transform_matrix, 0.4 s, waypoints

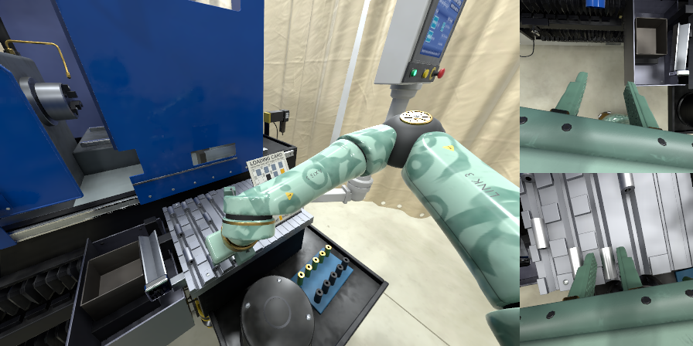R 514 -76 180, 45 10 -89, 22 -98 0, 28. L 410 338 378, 50 0 -87, 0 -100 0, 50. Base. Head -23 29. Camera 232 -35 544, 81 -34 -48, -39 -92 0
right matrix: 0.865 0.216 0.453 0.514 0.189 -0.976 0.103 -0.076 0.464 -0.004 -0.886 0.180; gripper: 0.028
left matrix: 0.866 0.001 0.500 0.410 -0.001 -1.000 0.005 0.338 0.500 -0.005 -0.866 0.378; gripper: 0.050
base: 0.000 0.000 0.000
head: -0.399 0.499

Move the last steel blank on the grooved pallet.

right matrix: 0.861 0.208 0.464 0.515 0.184 -0.978 0.098 -0.076 0.474 0.001 -0.881 0.180; gripper: 0.000
left matrix: 0.873 0.005 0.488 0.410 0.001 -1.000 0.008 0.338 0.488 -0.006 -0.873 0.378
